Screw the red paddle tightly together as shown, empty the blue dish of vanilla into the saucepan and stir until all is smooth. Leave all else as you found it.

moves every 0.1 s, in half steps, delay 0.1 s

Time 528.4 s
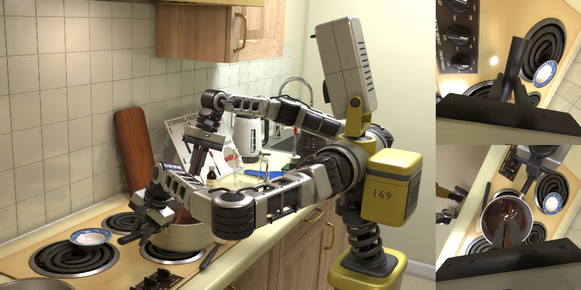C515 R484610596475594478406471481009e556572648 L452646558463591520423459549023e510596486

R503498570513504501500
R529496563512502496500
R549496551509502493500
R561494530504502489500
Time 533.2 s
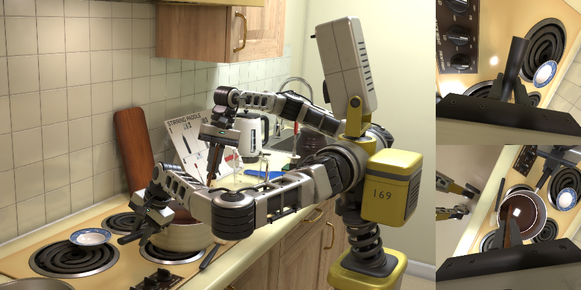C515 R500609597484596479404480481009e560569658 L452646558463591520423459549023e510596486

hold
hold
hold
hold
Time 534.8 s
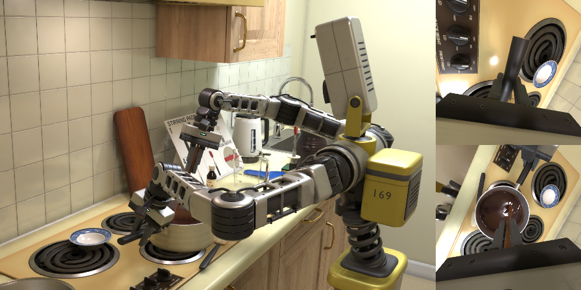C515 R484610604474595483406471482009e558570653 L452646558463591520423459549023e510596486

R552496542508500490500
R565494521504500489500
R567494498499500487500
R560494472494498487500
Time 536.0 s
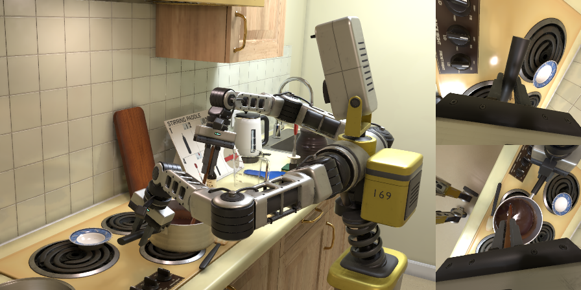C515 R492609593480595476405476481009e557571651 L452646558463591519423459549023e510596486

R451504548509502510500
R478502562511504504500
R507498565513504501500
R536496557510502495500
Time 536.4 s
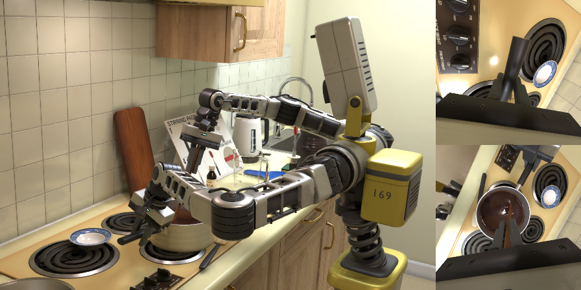C515 R485610603475595483406472482009e558571653 L452646558463591520423459549023e510596486

R555494541506502490500
R566494513502500488500
R565494487499498487500
R550496459494498489500
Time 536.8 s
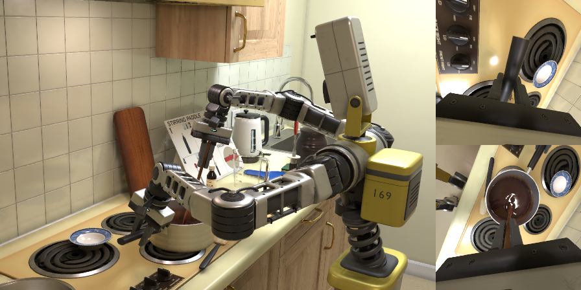C515 R496609610481597486404478481009e562568662 L452646558463591520423459549023e510596486

R529498443490498494500
R497500437489498500500
R469502443490498505500
R445504466492500510500
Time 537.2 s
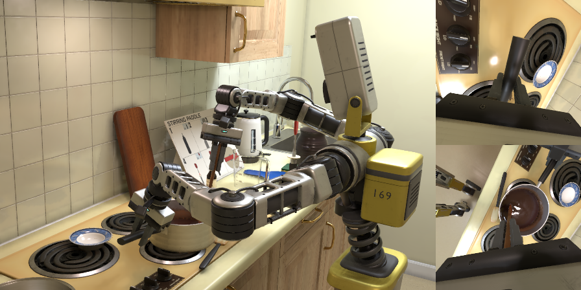C515 R500609598484597480404480481009e560569656 L452646558463591520423459549023e510596486

R435506492498500512500
R440506522504502512500
R457504545507502509500
R487500561509502504500
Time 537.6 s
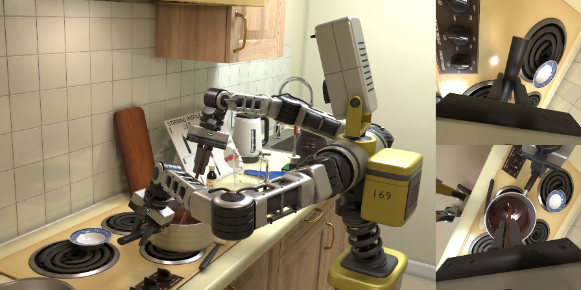C515 R487610598477595480406473482009e557571652 L452646558463591520423459549023e510596486

R519498561510502497500
R549496540509502493500e523480541
R563494514504500489500
R559494480498500489500
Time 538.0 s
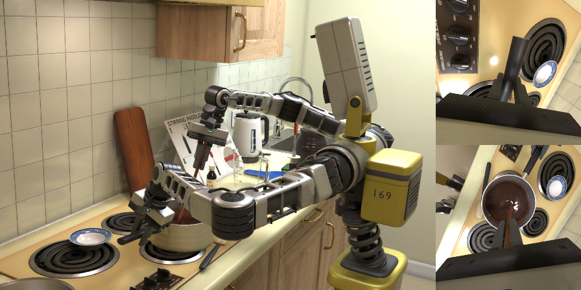C515 R493609608479597486405476481009e562568660 L452646558463591520423459549023e510596486

R541496456491498490500
R505500442488498498500
R475502443490498505500
R449504465495498509500
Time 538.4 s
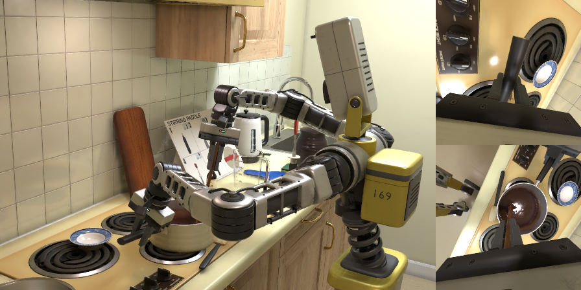C515 R498609599483596480404479481009e560569656 L452646558463591520423459549023e510596486

R436506492498500512500
R445506526505502510500
R464502553510504508500
R498498561510504502500
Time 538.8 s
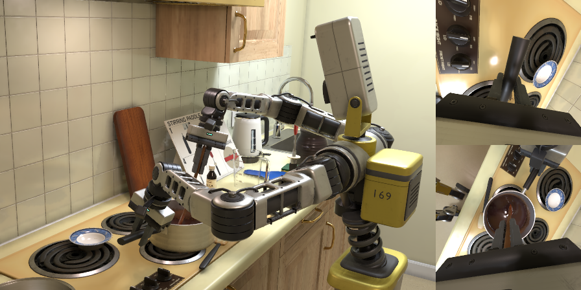C515 R487610600477595481406473481009e558570652 L452646558463591519423459549023e510596486

R529496558510502495500
R555496536506500490500
R565494508502500488500
R560494478496500488500
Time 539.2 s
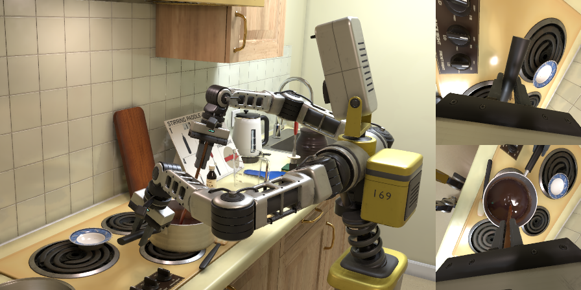C515 R494609609480597486404478481009e562568661 L452646558463591520423459549023e510596486

R546496454491498490500
R517500440489496496500
R489502435489498502500
R460504448491498507500
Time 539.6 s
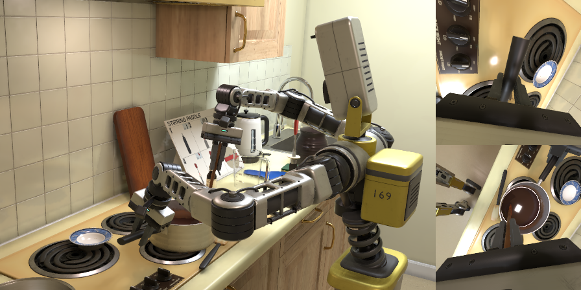C515 R501608599485597480404481481009e561569658 L452646558463591520423459549023e510596486

R441504469494500510500
R433506495499500513500
R436506520504502512500
R452504546507502509500
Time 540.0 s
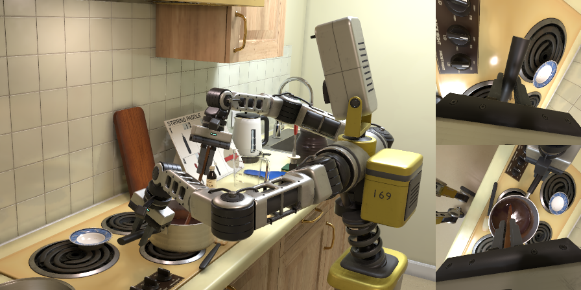C515 R489610595478595478405474481009e557571650 L452646558463591519423459549023e510596486

R474502561510504506500
R506500567511504500500
R533496558511502494500
R555494541508500490500
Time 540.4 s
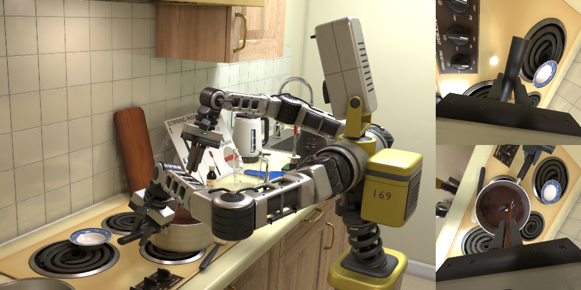C515 R486610607475596485406473482009e559570656 L452646558463591520423459549023e510596486

R566494517504500489500
R566494489498500489500
R556494466494498489500
R532498450490498492500
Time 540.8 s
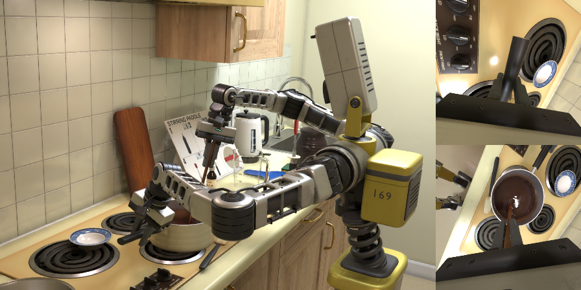C515 R500609609483597486404480481009e563568663 L452646558463591520423459549023e510596486

R508500445491498496500e491498479
R491500451491498501500
R483500466494500504500
R487502484497500503500
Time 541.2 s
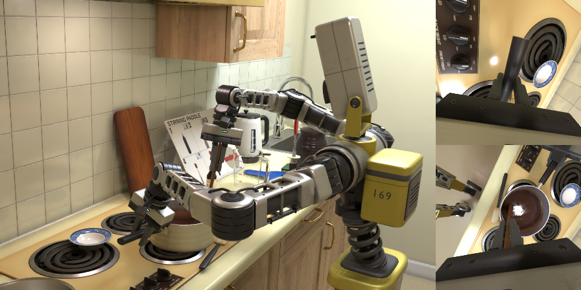C515 R501608598485597480404481481009e561568658 L452646558463591520423459549023e510596486

R493500495
hold
R500500500
hold
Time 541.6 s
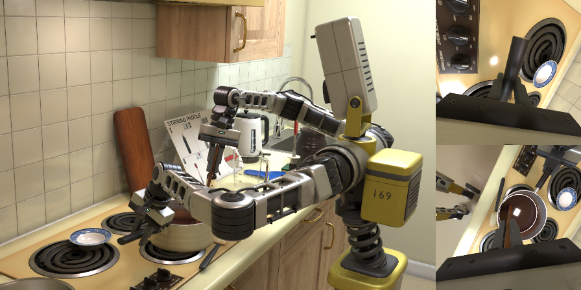C515 R500609597484596479404480481009e560568657 L452646558463591520423459549023e510596486

hold
hold
hold
hold
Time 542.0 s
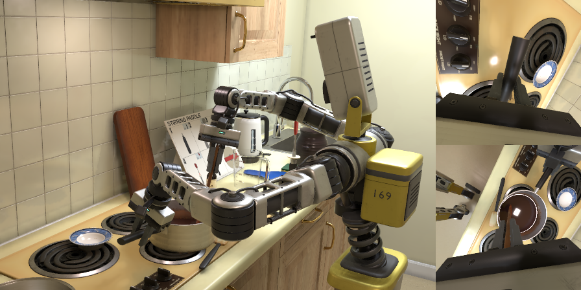C515 R500609597484596479404480481009e560568657 L452646558463591520423459549023e510596486

hold
hold
hold
hold
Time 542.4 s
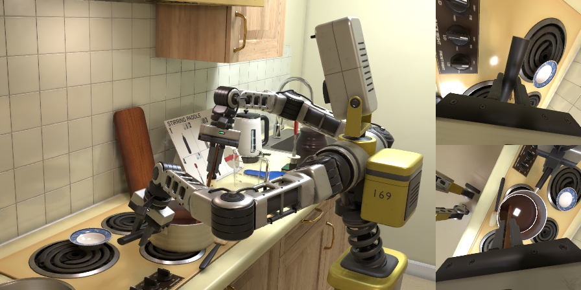C515 R500609597484596479404480481009e560568657 L452646558463591520423459549023e510596486

hold
hold
hold
hold
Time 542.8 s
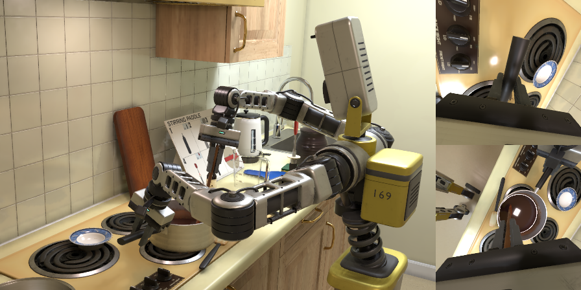C515 R500609597484596479404480481009e560568657 L452646558463591520423459549023e510596486

hold
hold
hold
hold
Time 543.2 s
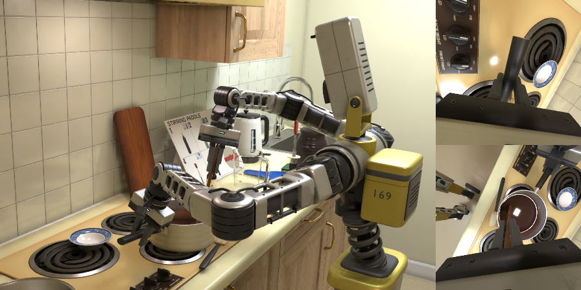C515 R500609597484596479404480481009e560568657 L452646558463591520423459549023e510596486

hold
hold
hold
hold
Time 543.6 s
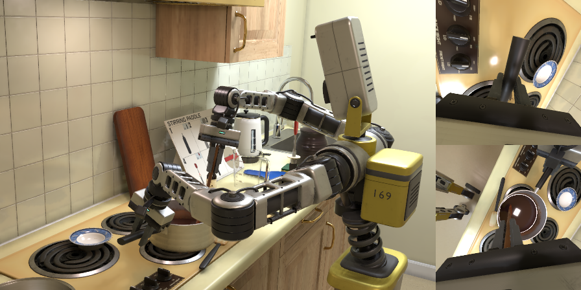C515 R500609597484596479404480481009e560568657 L452646558463591520423459549023e510596486

hold
hold
R504502500500502506500
R510506497501506513500
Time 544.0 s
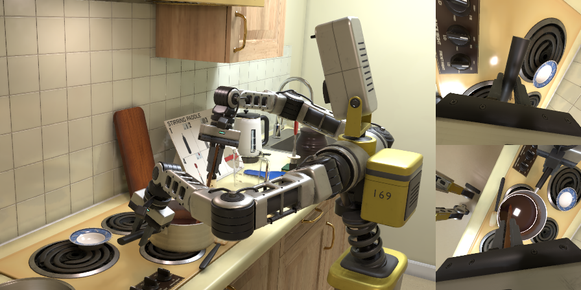C515 R500609597483596479404479481009e561568658 L452646558463591520423459549023e510596486

R517514494501514526500
R523522490503518537500
R527530487502520544500
R524538482503522546500
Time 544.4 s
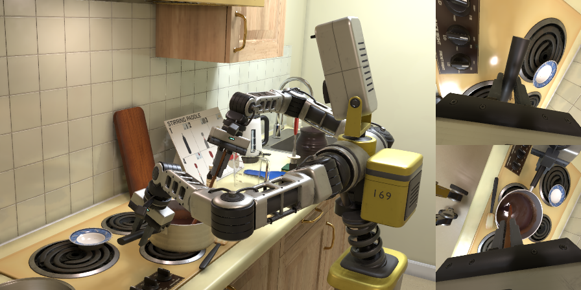C515 R504612596460590484410458491009e566565665 L452646558463591520423459549023e510596486

R522548476503524546500
R516554474503524548500
R506558472503524548500
R500560472501522548500
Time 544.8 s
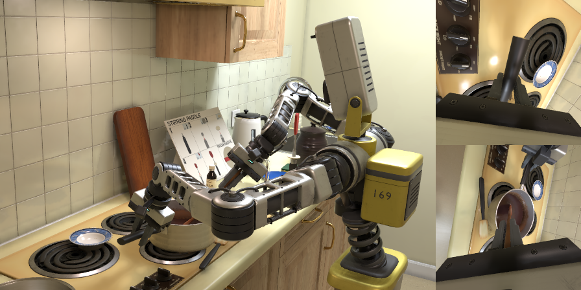C515 R508623591429570495430429503009e563564658 L452646558463591519423459549023e510596486

R495554474499518540500
R495544479499514530500
R496532488500510517500
R498520495501504509500
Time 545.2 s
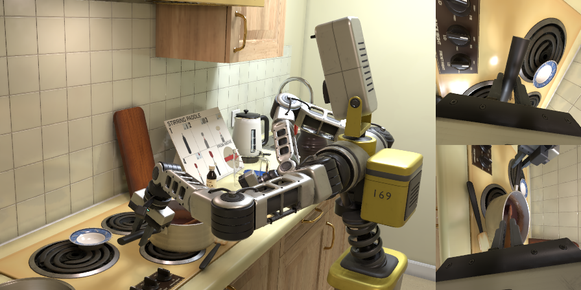C515 R507634586413549505451413510009e555572645 L452646558463591520423459549023e510596486

R500510500
R500506500500500500540
R500504500501500498540
R500502500500500500527
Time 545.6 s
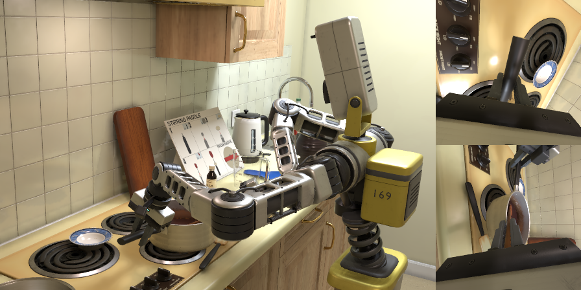C515 R507636585412547506454412511039e555574644 L452646558463591520423459549023e510596486

hold
hold
hold
hold
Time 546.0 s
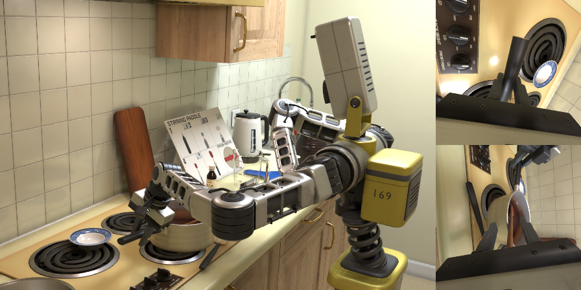C515 R507636585412547506454412511049e555574644 L452646558463591520423459549023e510596486

hold
hold
hold
hold
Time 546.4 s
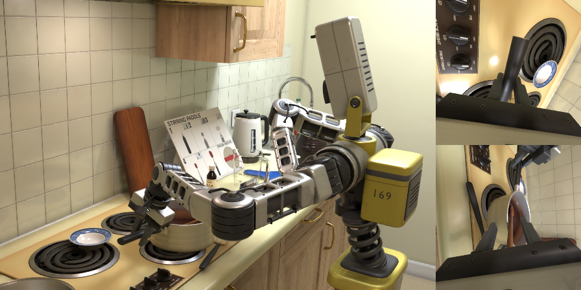C515 R507636585412547506454412511050e555574644 L452646558463591520423459549023e510596486

R502498507 L500500500500500500533
R507496516 L500498500
R513494527500502500500 L503490497
R520492536 L508478495
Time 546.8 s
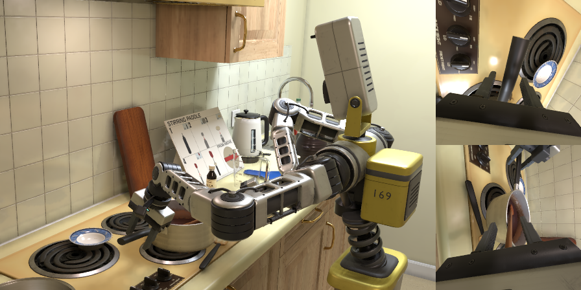C515 R508636587412547506454412511050e556573647 L452645558463591520423459549056e510596486

R527484545 L516458491
R532476549 L524442488
R533468547 L527436487
R533462541 L527440487
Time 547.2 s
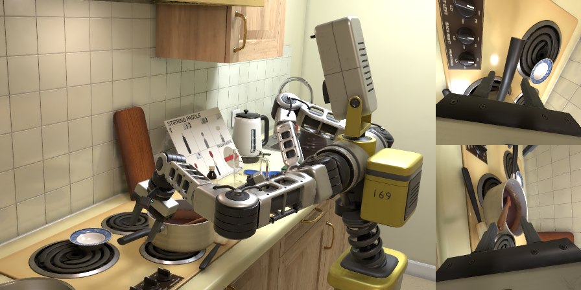C515 R514632597412547507454412511050e560568656 L456635556463591520423458549056e513593483

R525468529 L519452490
R514478518 L511470494
R505490508 L506488496
hold
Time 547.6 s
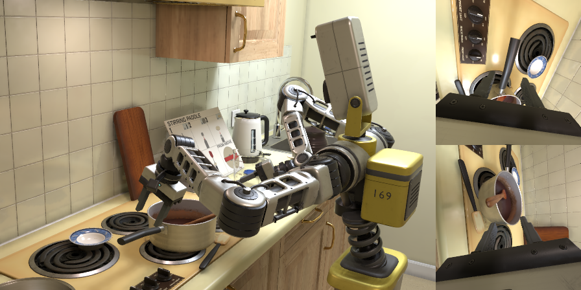C515 R519626603412547507454412511050e564564662 L460627554463591520423458549056e515592482

hold
hold
hold
hold
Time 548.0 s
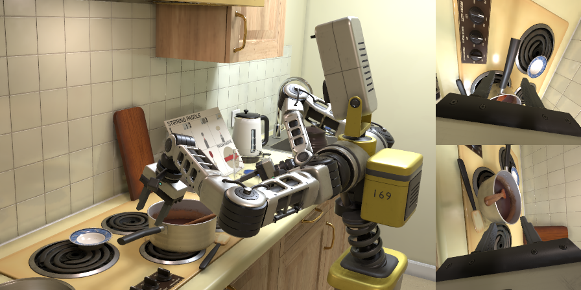C515 R519626603412547507454412511050e564564662 L460626554463591520423459549056e515592482

hold
hold
hold
hold
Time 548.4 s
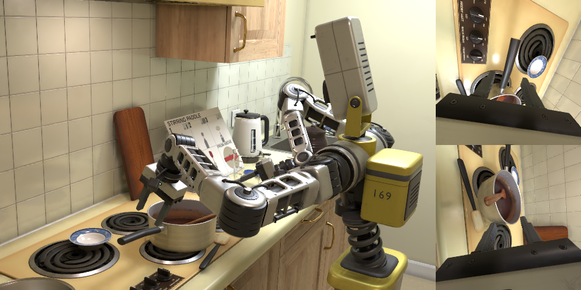C515 R519626603412547507454412511050e564564661 L460627554463591520423459549056e515592482

hold
hold
hold
hold
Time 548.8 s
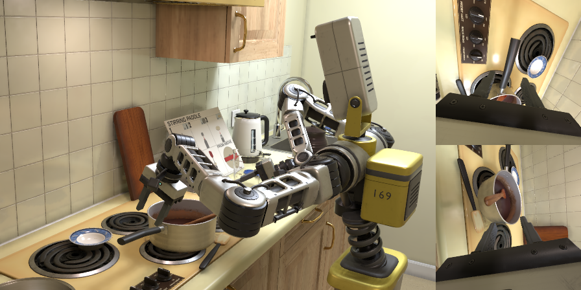C515 R519626603412547507454412511050e564564661 L460627554463591520423459549056e515592482

hold
hold
hold
hold
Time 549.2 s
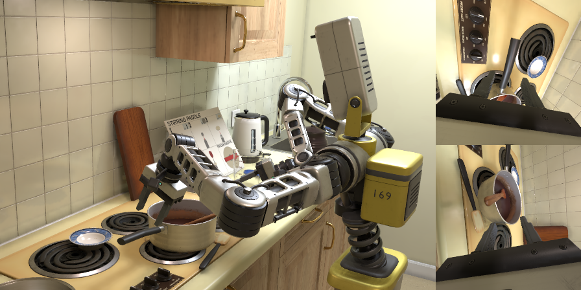C515 R519626603412547507454412511050e564564661 L460627554463591520423459549056e515592482

done
